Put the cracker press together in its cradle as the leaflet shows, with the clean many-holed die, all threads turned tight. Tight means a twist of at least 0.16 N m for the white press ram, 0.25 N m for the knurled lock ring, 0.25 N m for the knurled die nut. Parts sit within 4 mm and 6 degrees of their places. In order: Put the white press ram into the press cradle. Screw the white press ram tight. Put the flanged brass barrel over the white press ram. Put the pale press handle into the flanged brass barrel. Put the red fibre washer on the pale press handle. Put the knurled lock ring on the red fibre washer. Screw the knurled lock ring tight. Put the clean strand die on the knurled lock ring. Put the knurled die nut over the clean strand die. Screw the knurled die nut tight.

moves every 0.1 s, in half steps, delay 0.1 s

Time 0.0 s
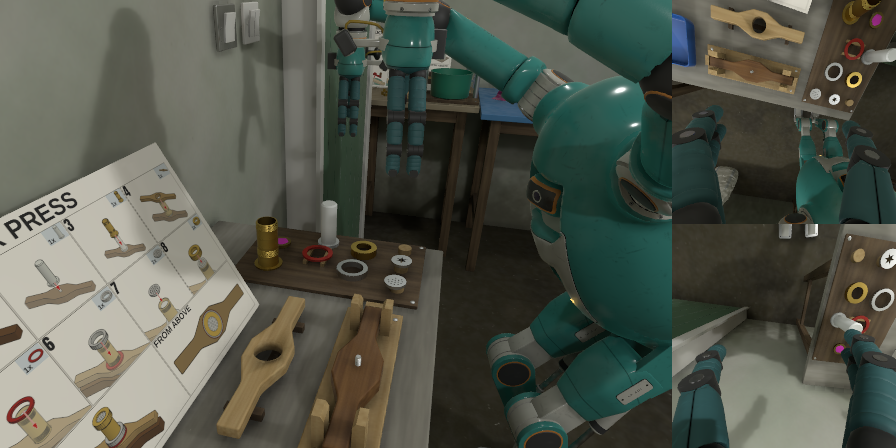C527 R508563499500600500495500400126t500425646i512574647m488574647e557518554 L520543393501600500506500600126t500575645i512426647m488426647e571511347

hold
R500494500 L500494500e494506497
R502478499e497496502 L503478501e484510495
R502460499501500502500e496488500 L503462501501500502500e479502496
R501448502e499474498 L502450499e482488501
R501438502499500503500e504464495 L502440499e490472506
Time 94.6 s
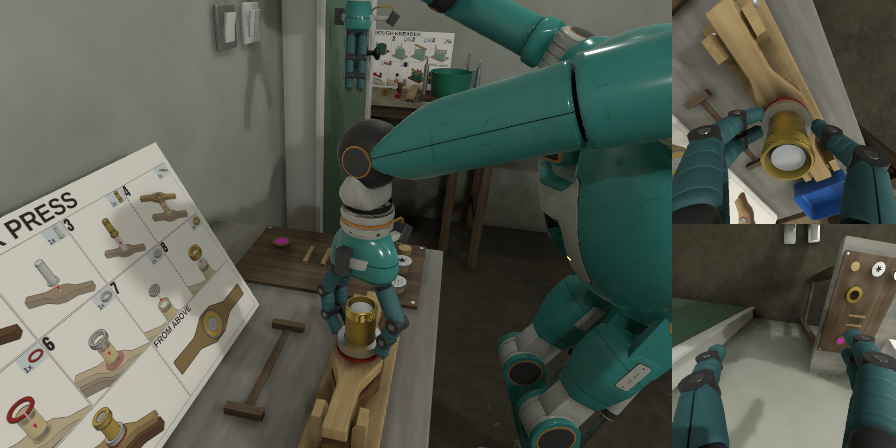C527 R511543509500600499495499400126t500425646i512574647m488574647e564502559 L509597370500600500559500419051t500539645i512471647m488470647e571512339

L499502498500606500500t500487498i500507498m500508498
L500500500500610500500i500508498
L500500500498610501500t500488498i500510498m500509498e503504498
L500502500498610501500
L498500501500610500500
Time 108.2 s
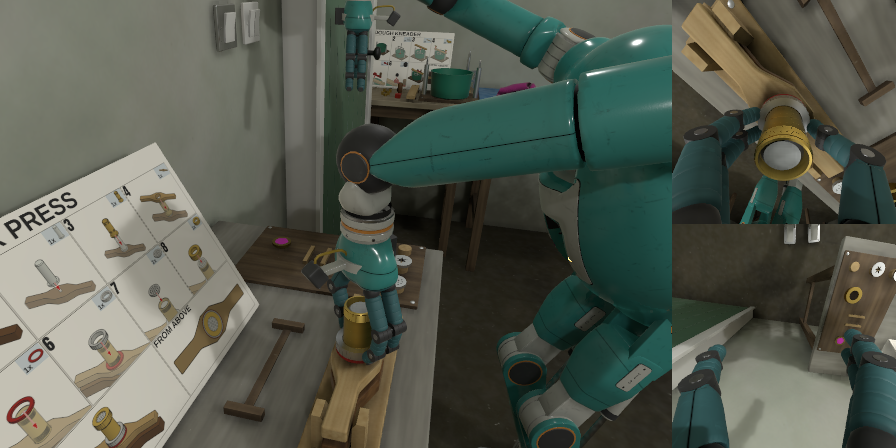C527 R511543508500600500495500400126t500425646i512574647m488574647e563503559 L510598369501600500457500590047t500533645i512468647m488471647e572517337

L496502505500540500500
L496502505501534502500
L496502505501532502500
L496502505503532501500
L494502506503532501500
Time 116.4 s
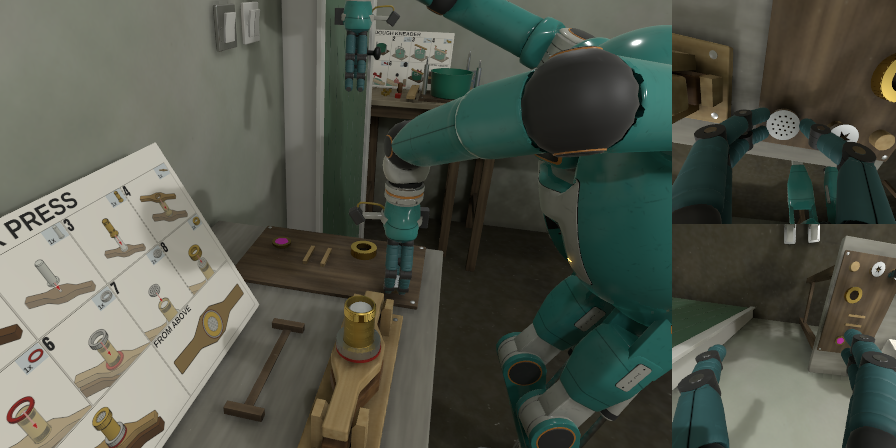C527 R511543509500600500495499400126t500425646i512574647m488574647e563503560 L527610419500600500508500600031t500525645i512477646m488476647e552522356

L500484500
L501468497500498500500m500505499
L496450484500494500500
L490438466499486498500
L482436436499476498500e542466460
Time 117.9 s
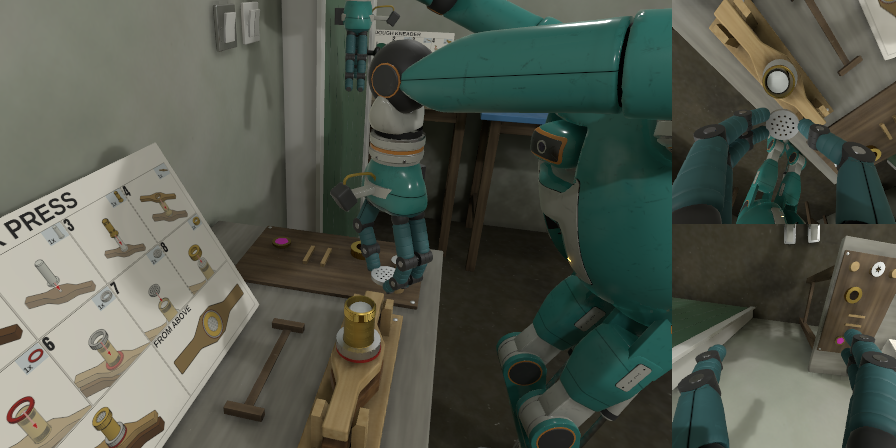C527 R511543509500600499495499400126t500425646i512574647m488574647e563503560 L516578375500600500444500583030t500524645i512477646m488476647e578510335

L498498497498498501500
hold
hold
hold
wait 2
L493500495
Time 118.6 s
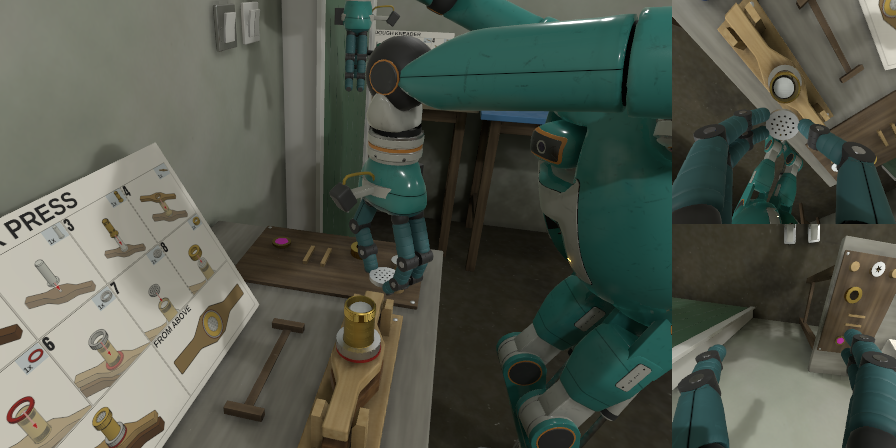C527 R511543509500600500495500400126t500425646i512574647m488574647e563503560 L516577374500600500442501581030t500524645i512477646m488476647e578510335

L484504488
L477506483
L473508481
L477512483
L481514488
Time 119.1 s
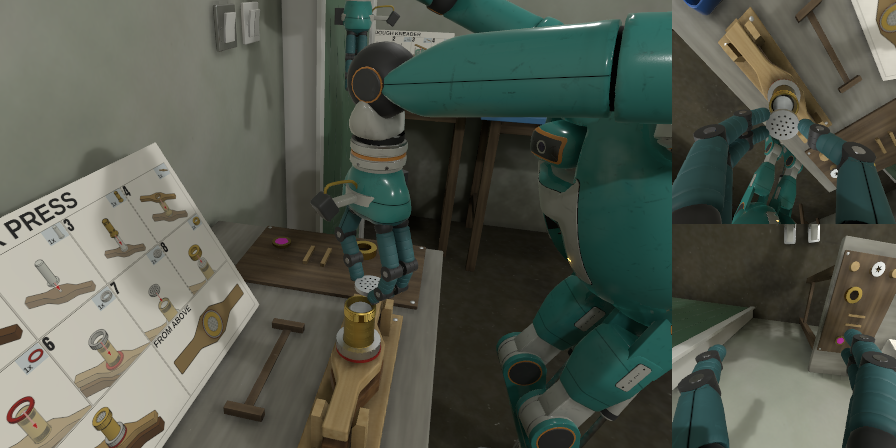C527 R511543509500600500495500400126t500425646i512574647m488574647e563503560 L510579370501600500442501581030t500524645i512477646m488476647e575511336

L489512493
L496510498
hold
hold
hold
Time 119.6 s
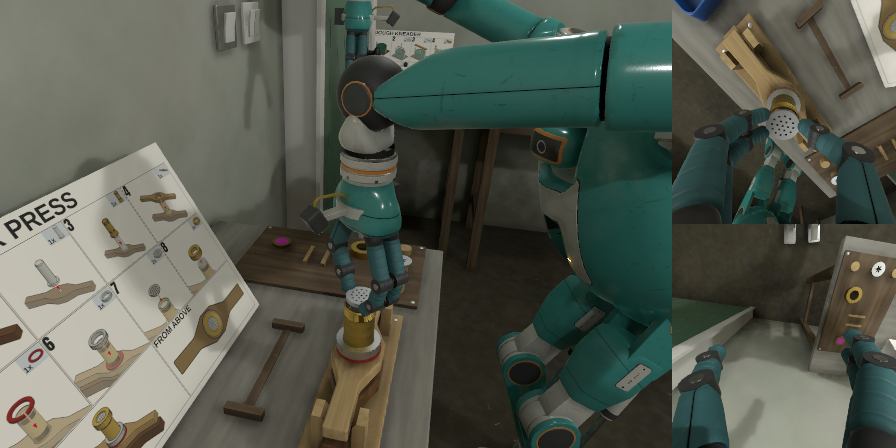C527 R511543509500600500495500400126t500425646i512574647m488574647e563503560 L509581369500600500442501581030t500524645i512477646m488476647e574512337

L500502500
L500504500i500505498m500506498
L500508500
L500510500
L500510500
L500510500
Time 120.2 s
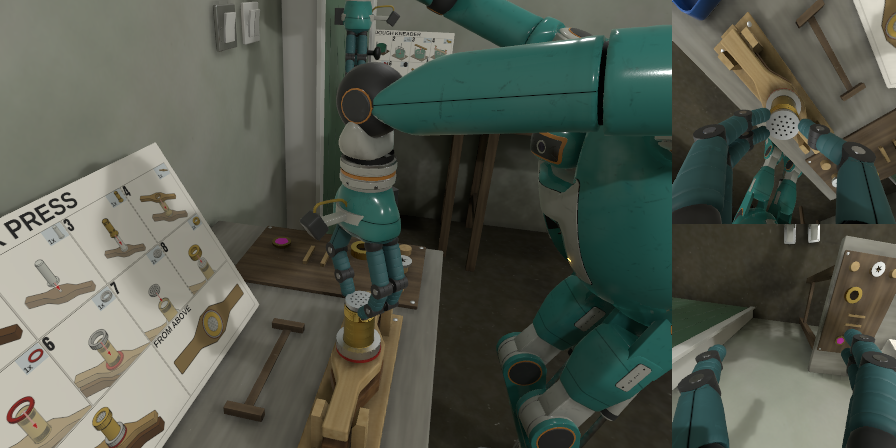C527 R511543509500600500495500400126t500425646i512574647m488574647e563503560 L509583369500600500442501581030t500524645i512477646m488477646e574512337

L500508500
L500500500t500493498i500505499m500506499
Lt500492498
hold
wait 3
L500500500t500494498i500505499
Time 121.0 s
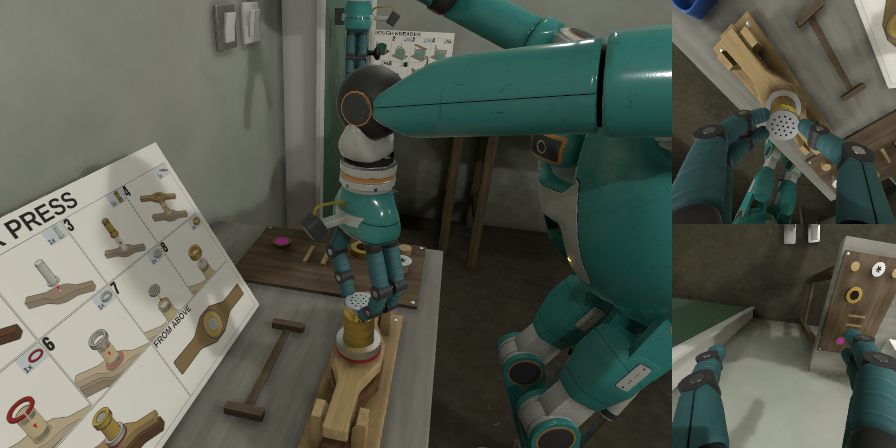C527 R511543509500600500495499400126t500425646i512574647m488574647e563503560 L509583369500600500442501581030t500524645i512477646m488477647e574513337

L500498500t500497500i500502500m500502500
L500496500t500501500i500499500m500499500
L500492500
L500482500t500502500i500498500m500498500
L500472500500498500500t500503500i500497500m500497500
L501460506500490500500t500506500i500493500m500493500
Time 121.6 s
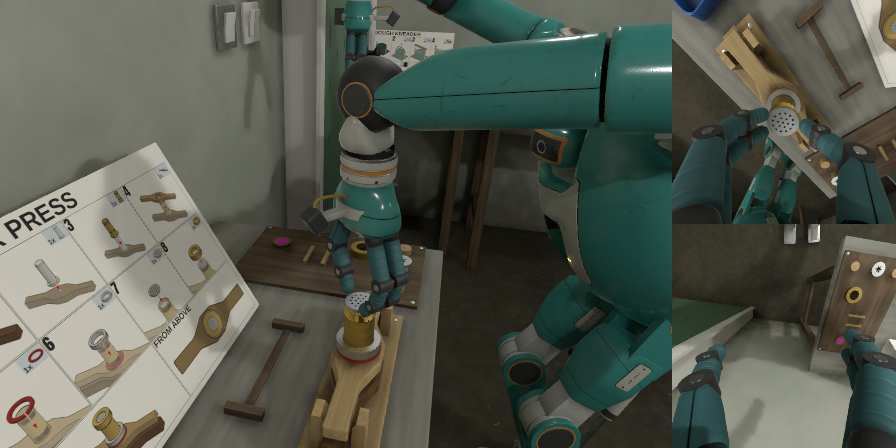C527 R511543509500600500495500400126t500425646i512574647m488574647e563503560 L509580369500600500442500581035t500527646i512475646m488474647e575512336

L500458516500482500500t500512500i500488500m500488500
L502474540500470500500
L504494569502460499500
L506512591502456499500
L507522606501452502500e457494538
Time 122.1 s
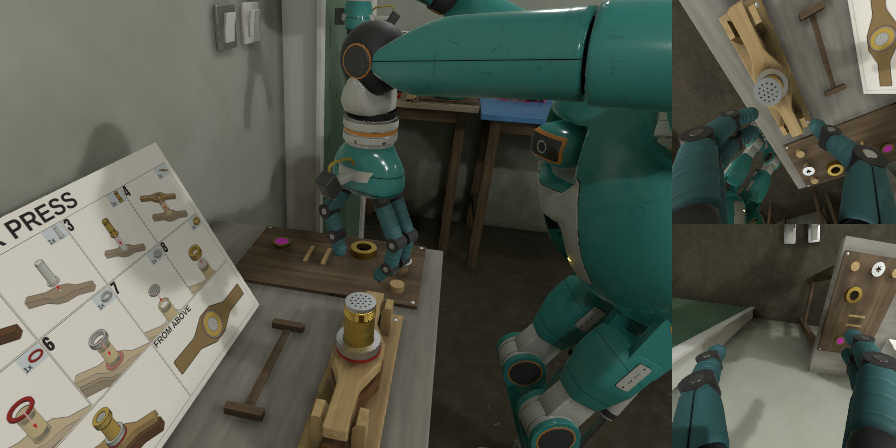C527 R511543509500600500495500400126t500425646i512574647m488574647e563503560 L510575383500600500420500560057t500538646i512464646m488463647e570510341

L509526614501452502500e452492545
L510528616502452499500e447496553
L509528617502452499500
L509528617502452499500
L510526616503450501500
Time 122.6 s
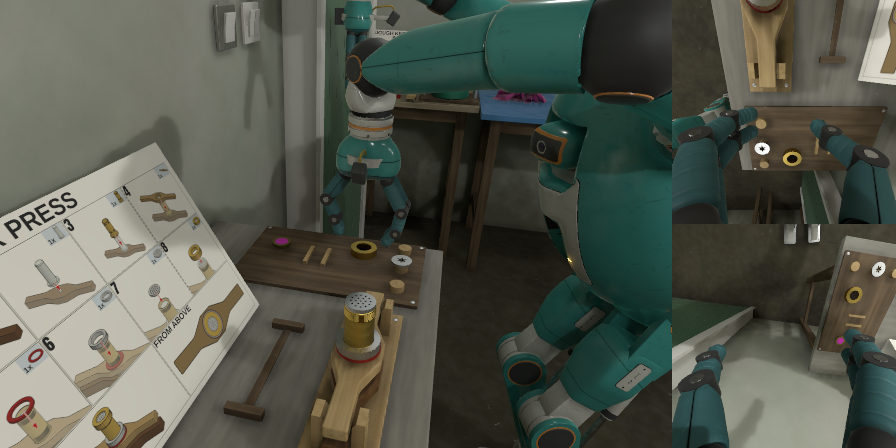C527 R511543509500600500495500400126t500425646i512574647m488574647e563503559 L512582414500600499402500519058t500538646i512463646m488463647e556509356

L509526614503450501500
L509526610502452499500e454502586
L509528605502452499500e462502583
L508534587502452499500e470510572
L507542569502452499500e475516562
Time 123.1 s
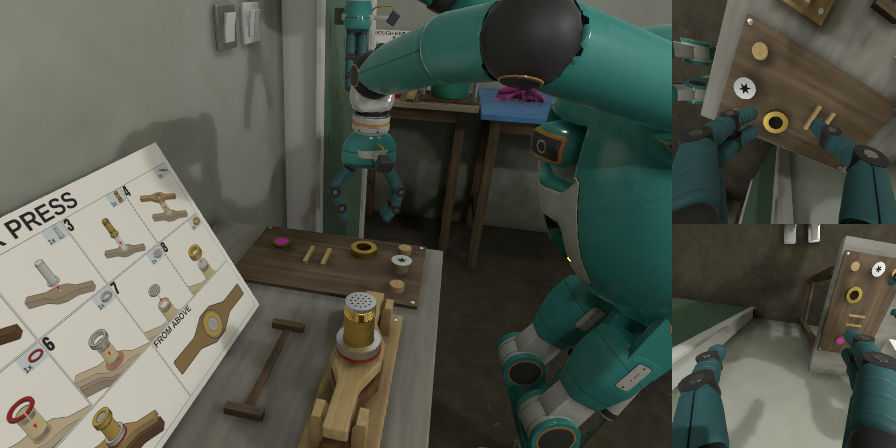C527 R511543509500600500495499400126t500425646i512574647m488574647e563503559 L515590443500600500404500473058t500538646i512463646m488463647e545511378

L504548548502454499500
L502546529500458500500
L501536511500468500500
L501524502501480502500
L500512500
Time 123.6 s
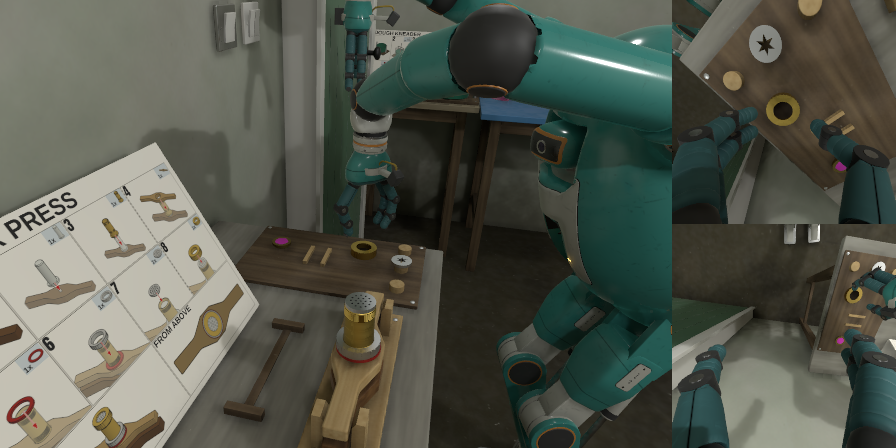C527 R511543509500600500495500400126t500425646i512574647m488574647e563503560 L516601450500600500418500443058t500538646i512463646m488463647e542515386

L500506500502498499500
hold
L500500500500500500500
hold
hold
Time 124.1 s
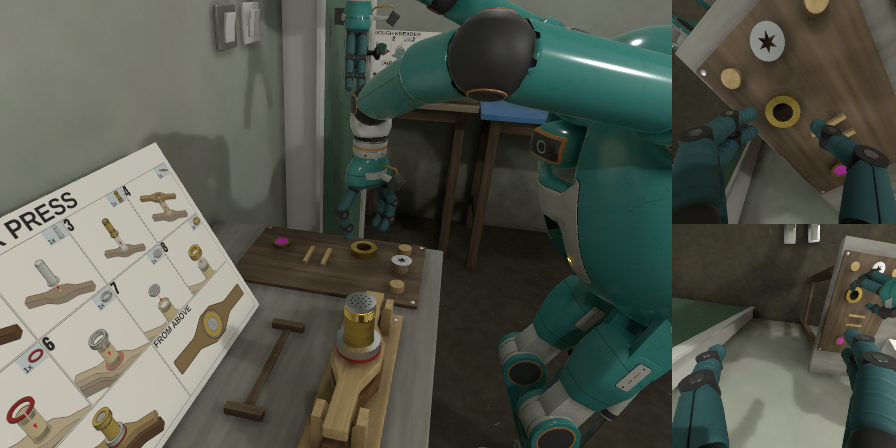C527 R511543509500600500495499400126t500425646i512574647m488574647e563503560 L516601450500600500419500442058t500538646i512463646m488463647e541516386

hold
L501508502
L501518502
L501528502
L500534504
L502534503
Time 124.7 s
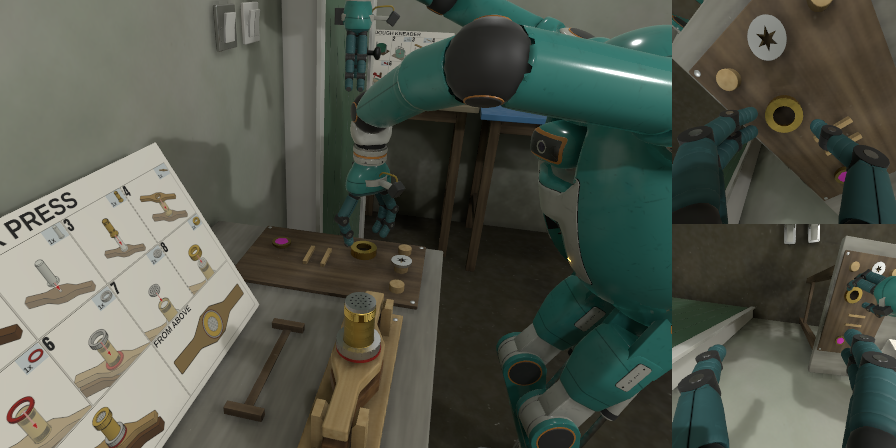C527 R511543509500600500495500400126t500425646i512574647m488574647e563503560 L516607451500600500419500442058t500538646i512463646m488463647e541519387

L501528502
L500520500
L500514500
L500506500
hold
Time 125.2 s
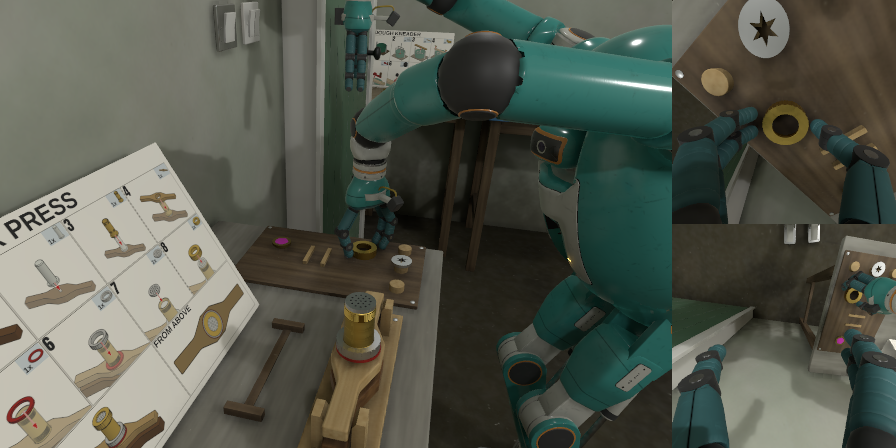C527 R511543509500600500495500400126t500425646i512574647m488574647e563503560 L516612451500600500419500442058t500538646i512463646m488463647e540522388

hold
Lt500495500i500505501m500505500
hold
Lt500495500i500505500m500505500
Lt500495500i500505500m500505500
Lt500500499i500506500m500505500
Lt500501500m500506500
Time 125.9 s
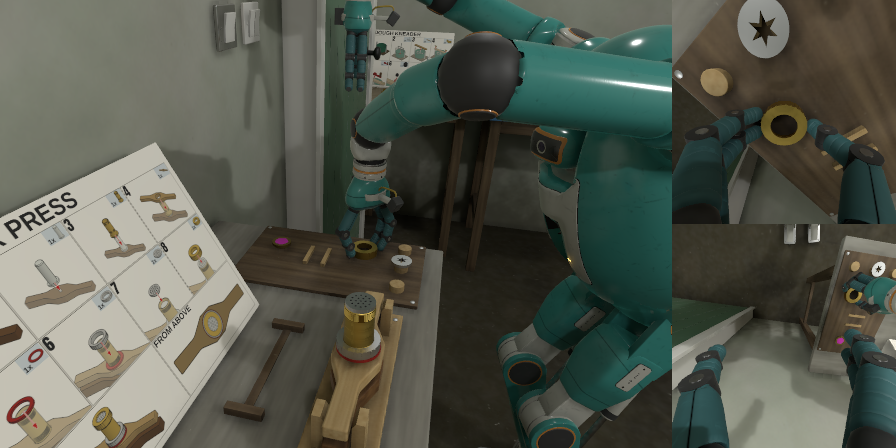C527 R511543509500600500495499400126t500425646i512574647m488574647e563503560 L516612451500600500419500442046t500533645i512471647m488470647e540522388

Li500501500m500506500
Lm500506500
Lt500495499i500504499m500502499
Lt500490498i500507498m500504498
Lt500487497i500509498m500507498
Lm500508498
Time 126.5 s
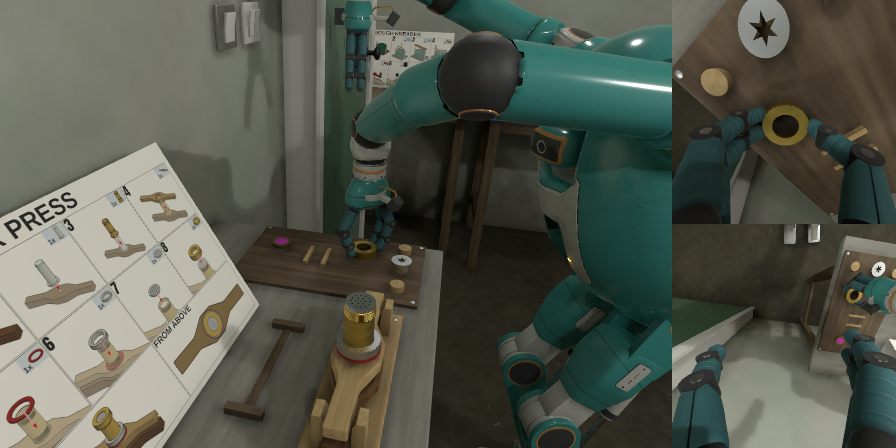C527 R511543509500600500495500400126t500425646i512574647m488574647e563503560 L516612451500600500419500442043t500533645i512473646m488473647e540522388

L500492500i500509498m500509498
L500476500
L500454500500496500500
L499430498500486500500
L497422490500474500500
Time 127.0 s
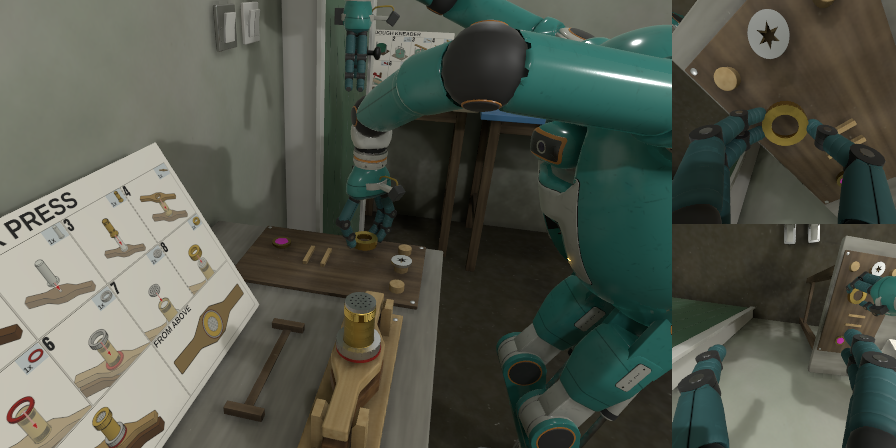C527 R511543509500600499495499400126t500425646i512574647m488574647e563503560 L516602451500600500421500438042t500533645i512473646m488473647e541517386

L496426477500460500500
L493440451499450498500e523456459
L487450420499446498500e532458438
L485458396500446500500
L483460381500444500500
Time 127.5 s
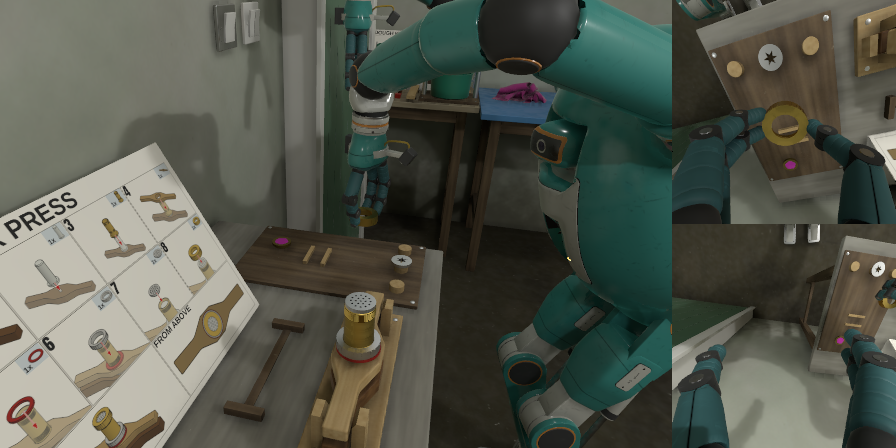C527 R511543509500600499495499400126t500425646i512574647m488574647e563503560 L513587434499600500456500410042t500533645i512473646m488473647e548506372

L482460379499444498500
L482460379499444498500
L483462381500446500500
L483464381500446500500
L482470379499444498500e548494450
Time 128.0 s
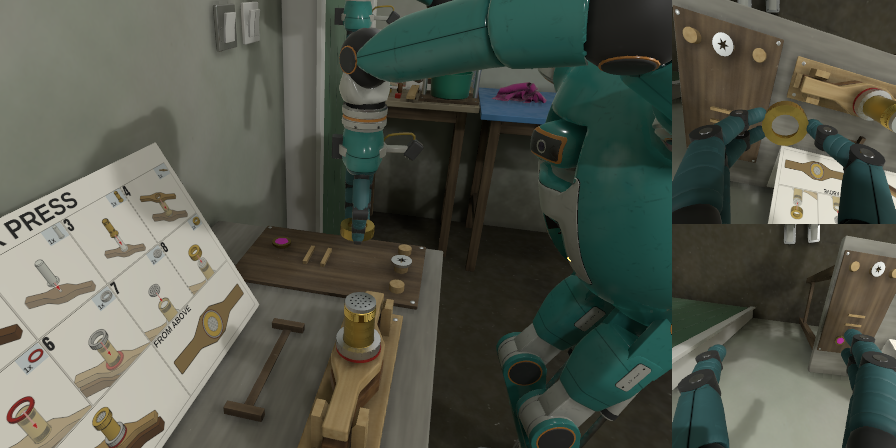C527 R511543509500600499495499400126t500425646i512574647m488574647e563503560 L509576401500600501508501400042t500533645i512473646m488473647e562503352

L481482377497444499500e544498457
L483492381497446499500e538504462
L484500387500446500500e531508469
L487506404500446500500
L491508423498448501500
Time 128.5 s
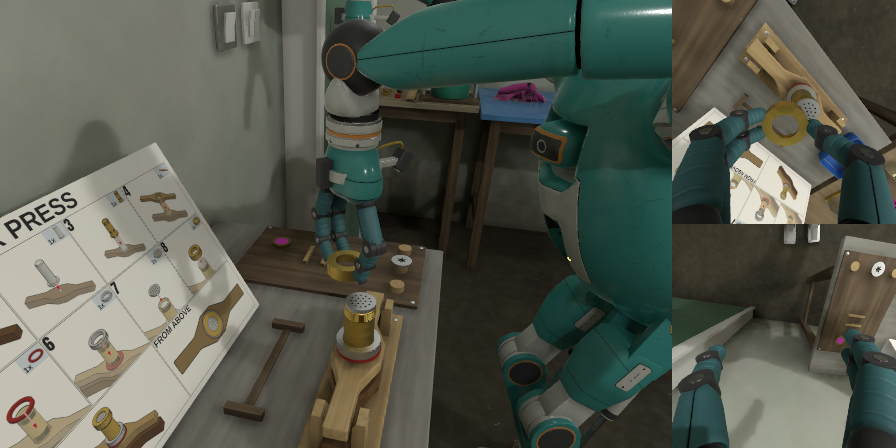C527 R511543508500600499495499400126t500425646i512574647m488574647e563503560 L504574371500600501557501418042t500533645i512473646m488473647e572504342

L491506443498458501500
L495506464500472500500
L498502480500486500500
L498500492498494501500
hold
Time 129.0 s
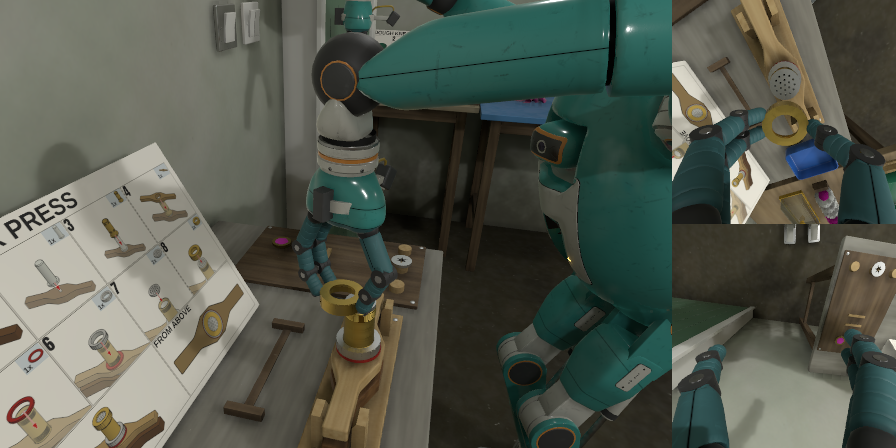C527 R511543509500600500495500400126t500425646i512574647m488574647e563503560 L503575361500600500575500434042t500533645i512473646m488473647e573505340

hold
hold
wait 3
L507500508
L514502517500502500500
L519502526500504500500
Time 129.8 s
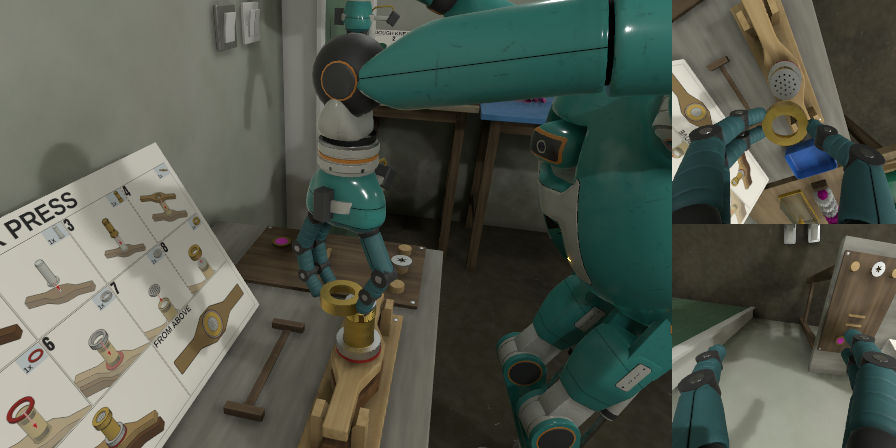C527 R511543509500600500495500400126t500425646i512574647m488574647e563503560 L504576363500600500575500434042t500533645i512473646m488473647e574505340

L521504529500504500500
L519508526500506500500
L516512521502506499500
L510512513502504499500
L505510504
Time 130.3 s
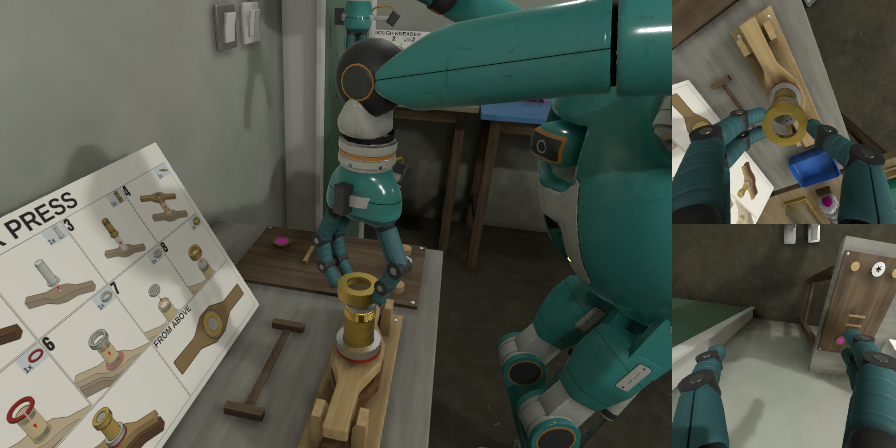C527 R511543509500600499495499400126t500425646i512574647m488574647e563503560 L509578369500600500572500430042t500533645i512473646m488473647e575505339

L501506502
hold
hold
hold
L500500500500502500500
L500504500
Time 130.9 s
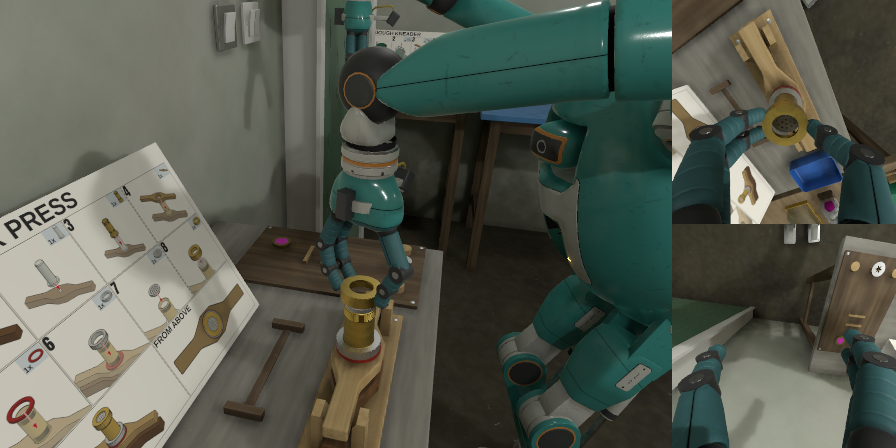C527 R511543509500600500495500400126t500425646i512574647m488574647e563503560 L509579370500600501571500430042t500533645i512473646m488473647e575506339

L500508500
L500510500
L500510500498500501500
L502510499
L502510499
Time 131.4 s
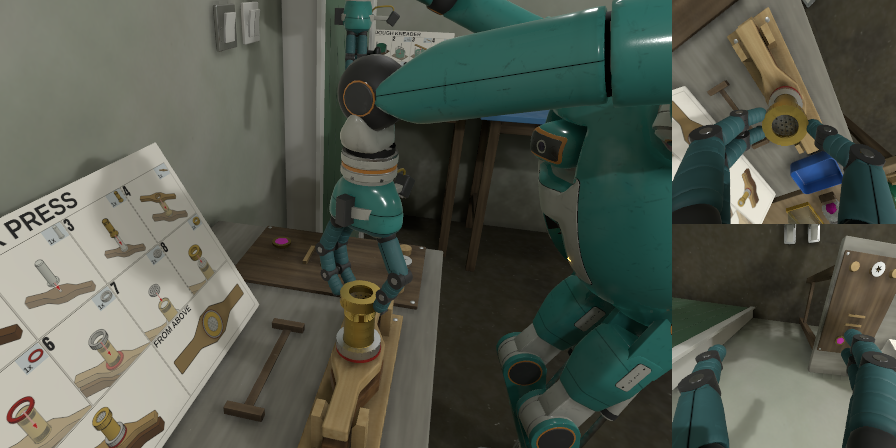C527 R511543509500600500495500400126t500425646i512574647m488574647e563503560 L509582369499600500571500429042t500533645i512473646m488473647e574506339

L500510500
L500508500
L500498500
hold
L500500500
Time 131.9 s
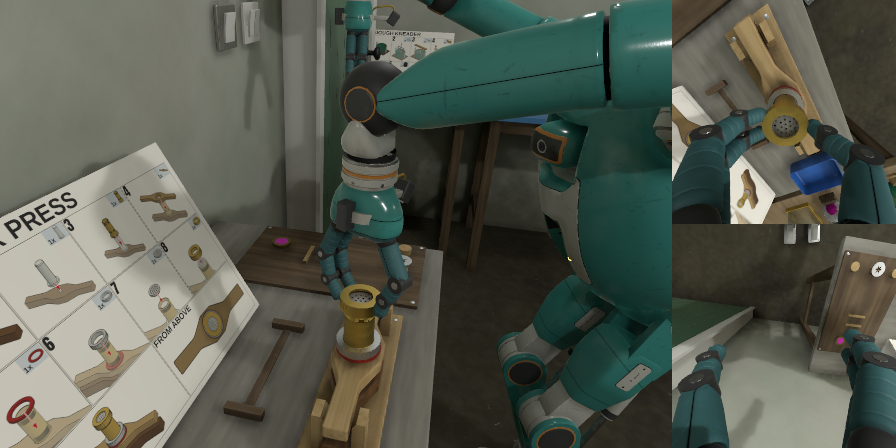C527 R511543509500600499495499400126t500425646i512574647m488574647e563503560 L509582369499600500571500429042t500533645i512473646m488473646e574507339

hold
hold
hold
L500500500500546500500
L500500500500594500500
L500500500499610498500
